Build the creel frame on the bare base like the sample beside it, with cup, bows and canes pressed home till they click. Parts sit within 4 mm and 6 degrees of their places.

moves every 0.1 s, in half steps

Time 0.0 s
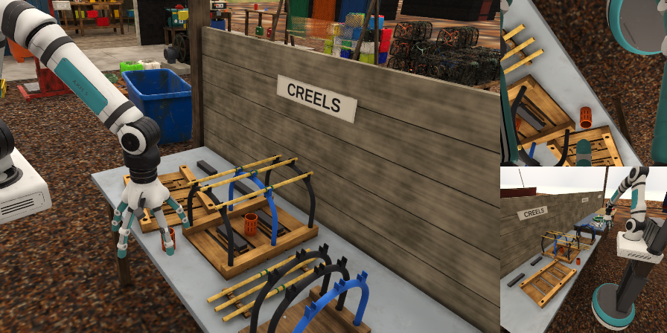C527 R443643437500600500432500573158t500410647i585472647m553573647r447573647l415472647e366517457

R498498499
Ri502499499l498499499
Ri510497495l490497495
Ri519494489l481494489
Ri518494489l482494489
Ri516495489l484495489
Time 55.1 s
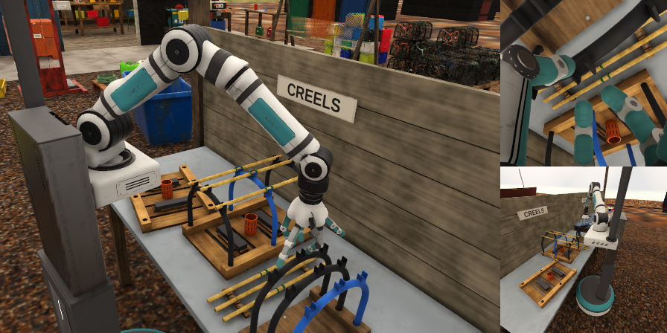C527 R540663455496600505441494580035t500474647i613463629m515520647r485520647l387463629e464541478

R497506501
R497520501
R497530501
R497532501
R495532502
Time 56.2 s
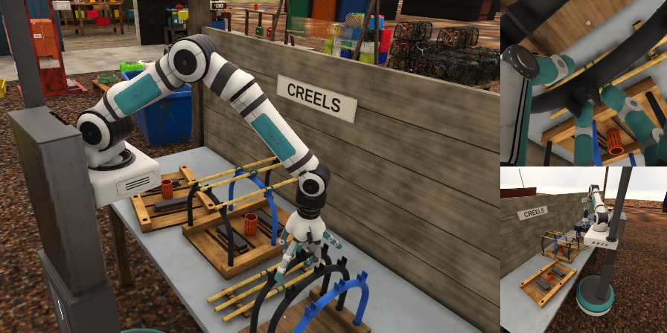C527 R540674455496600505441494580035t500474647i613463629m515520647r485520647l387463629e468546477

Rt500504500m498497500r502497500
Rt500507500m496494500r504494500
Rt500510500m494492500r506492500
Rt500504500m498497500r503495500
Rt500510494i498501502m494492495r506492495l502501501
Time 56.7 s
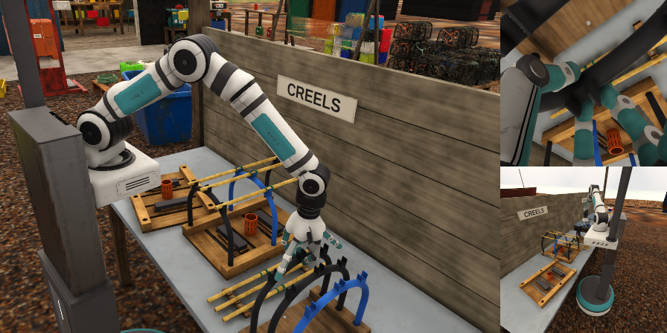C527 R540674455496600505441494580021t500482647i613463629m511515647r489515647l387463629e468546477

Rt500524484i496501504m487482486r513482486l504502503
Rt500534472i494502505m481474476r519474476l506502505
Rt500534471i494502505m482473476r518473476l506502505
Rt500534471i494502505m483473476r517473476l506502505
Rt500533472i494502505l506502505
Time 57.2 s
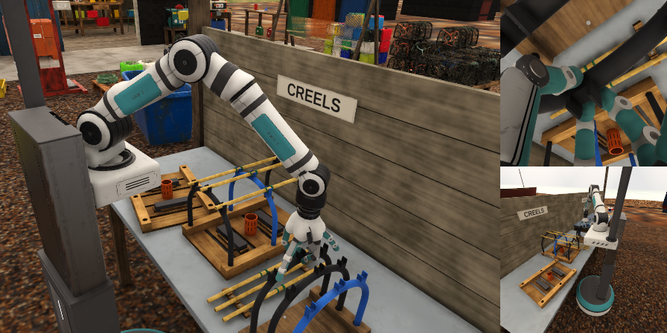C527 R540674455496600505441494580014t500485644i605466636m508513645r492513645l395466636e468546477

Ri494502504l506502504
Ri494502504m484472476l506502504
Ri493502504l507502504
R496482498i493502504r516472476l507502504
R499456497i493502504l507502504
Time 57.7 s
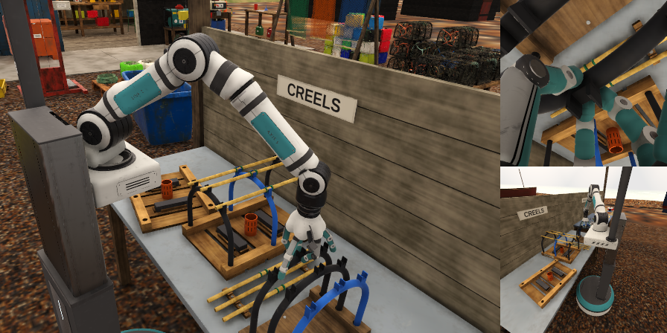C527 R540672455496600505441494580014t500485645i595469642m508513645r492513645l405469642e467546477

R498436499i493502503l507502503
R494428504
R482428521
R467434544
R450434568
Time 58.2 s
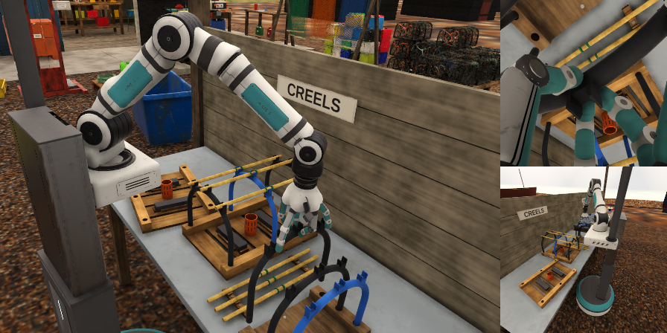C527 R535654462497600505441494580014t500485645i589471644m508513645r492513645l411471645e458535482

R441428583500502500500
R436422590t500533473i500500501m485472476r515472476
R436422590502502501500
R436422590502502501500
R435422592
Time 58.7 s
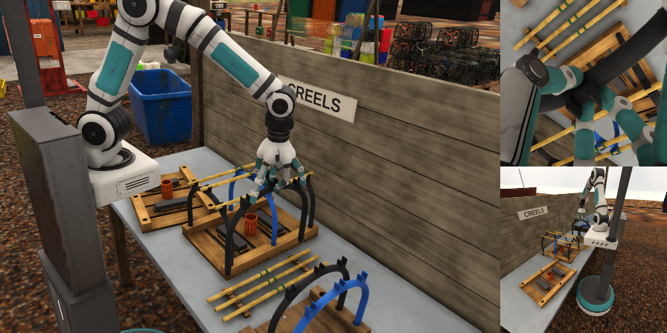C527 R518633487498600504442495582014t500485645i589471645m508513645r492513645l411471645e436518494

R435422592502502501500
R436422590
R436420590501502503500m486471476r514471475
R436422590501504503500
R438426591
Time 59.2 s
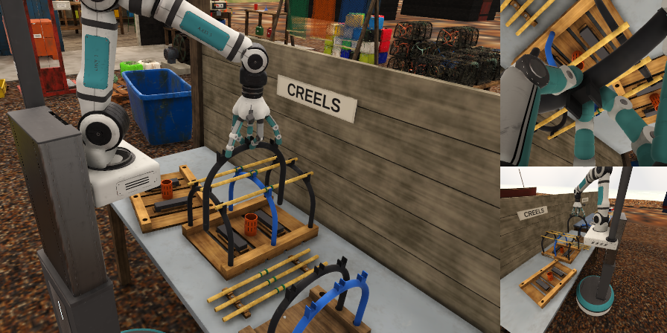C527 R501612512498600504445495583014t500485645i589471645m508513645r492513645l411471645e410511500

R439432589
R438444591502502501500
R432458599
R430464604501502503500
R430466603501502503500
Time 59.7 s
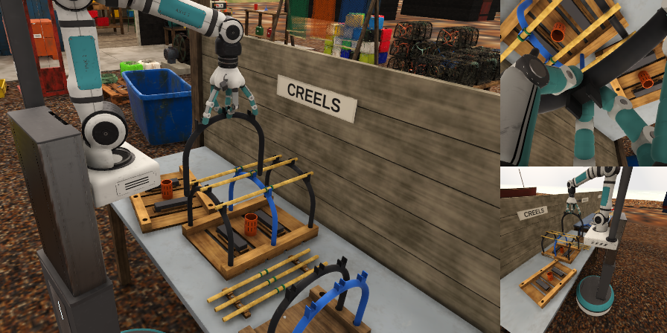C527 R482599539498600504446495584014t500485645i589471645m508513645r492513645l411471645e394511497

R435478598502502501500
R437494592502502501500
R436510594502502501500t500533472m487471476
R433522602502504501500
R431530607
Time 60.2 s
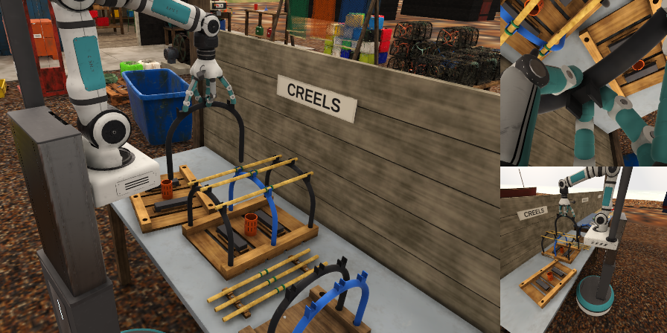C527 R463601566498600504448496585014t500485645i589471645m508513645r492513645l411471645e394511494

R431534607502502501500r513471475
R431540607502502501500
R430546604
R430552603501502503500
R433554602502504501500
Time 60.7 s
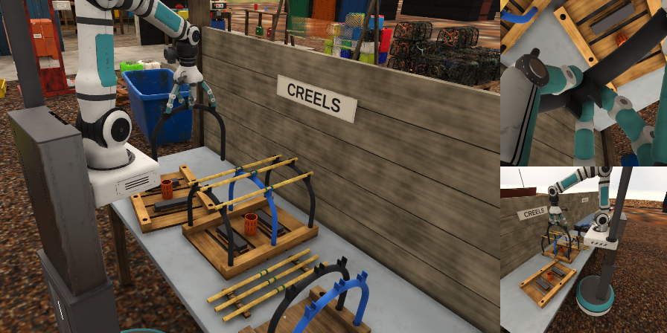C527 R444613595498600503450497586014t500485645i589471645m508513645r492513645l411471645e404511506

R433554602m488471477r513471476
R431552601502502501500
R431552601
R431554601504502502500
R432554603504504502500
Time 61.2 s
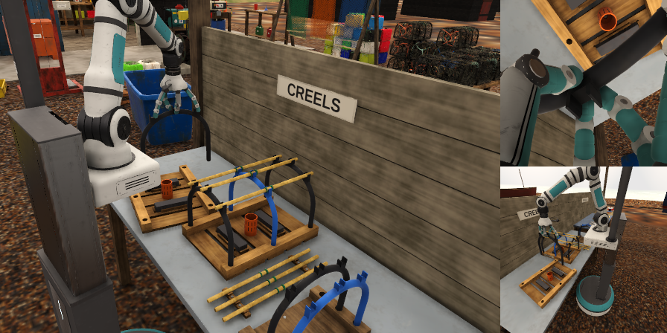C527 R425628623499600503452496587014t500485645i589471645m508513645r492513645l411471645e407517530

R431554601
R431554601502502501500
R431554601502502501500
R431554601502502501500m488470477r512471476
R431554601502504501500
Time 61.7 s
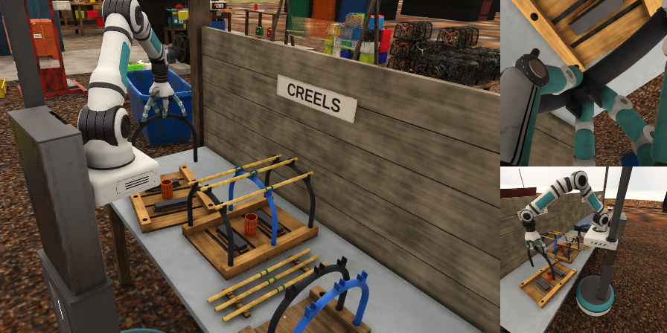C527 R406643652499600503454497589014t500485645i589471645m508513645r492513645l411471645e404532556

R431554601
R431554601502502501500
R434550593
R444546582503502499500
R457538562
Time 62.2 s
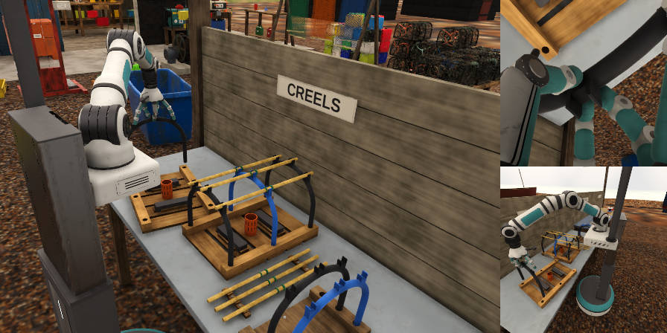C527 R388657677499600503456497590014t500485645i589471645m508513645r492513645l411471645e396558577

R471532540
R485522519m489470477r511470477
hold
hold
hold
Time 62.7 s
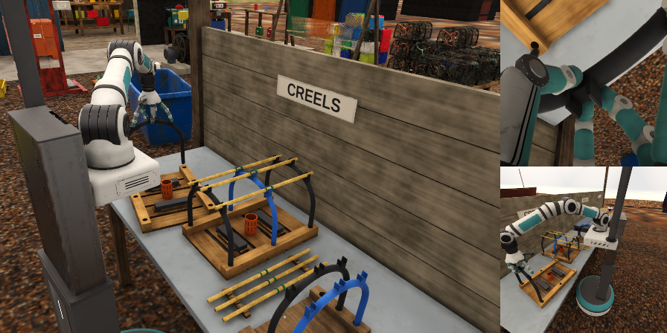C527 R386661681499600504456496590014t500485645i589471645m508513645r492513645l411471645e394567582

hold
hold
R502498495
hold
hold
hold
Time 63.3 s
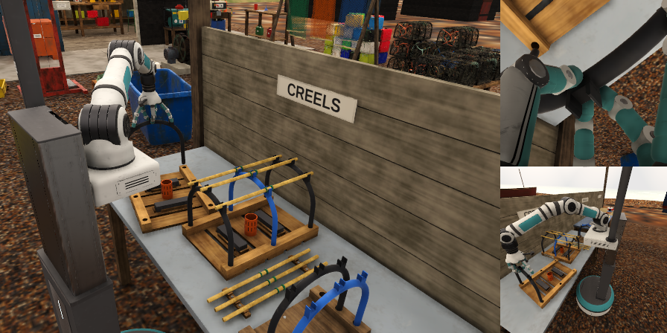C527 R386662681499600504456496590014t500485645i589471645m508513645r492513645l411471645e394567582

R504500500497502501500
R508504501493502501500
R507506499
R503506497
R500504496
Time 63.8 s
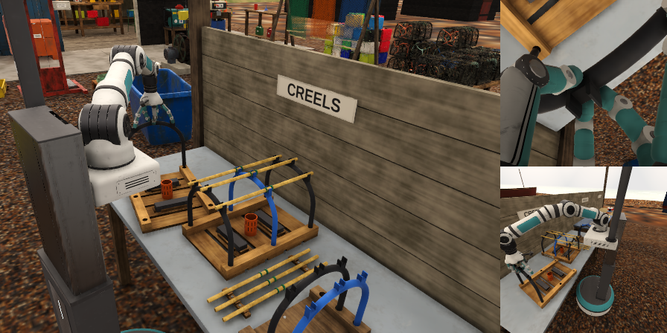C527 R387663682499600500457499590014t500485645i589471645m508513645r492513645l411471645e395571583

R500504496
R500506496
R500510496m490470477r510470476
R500510496
R500508496
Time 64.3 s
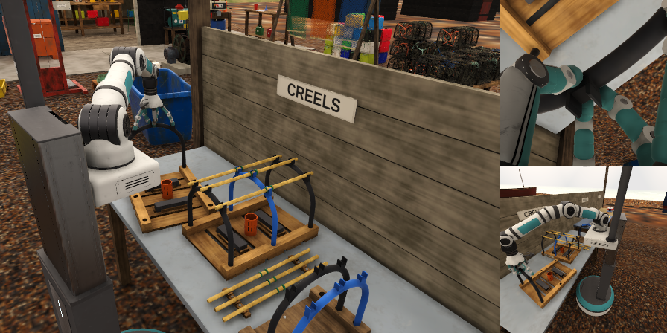C527 R387666682499600500457499590014t500485645i589471645m508513645r491512645l411471645e395573584

hold
hold
hold
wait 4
R500502496
R500510496
